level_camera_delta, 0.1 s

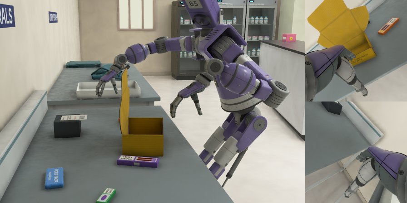R -269 442 2041, 0 100 0, -79 0 -61, 96, tips 15 -12 123, 21 106 124, 4 106 125, -13 107 122. L 142 384 1379, 0 100 0, 99 0 16, 96, tips 15 12 123, 21 -106 124, 4 -106 125, -13 -107 122. Base. Camera 1311, 0 24 97, 100 0 0

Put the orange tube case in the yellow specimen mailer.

R500500499500500500500 L500500499500500500500 B499509498
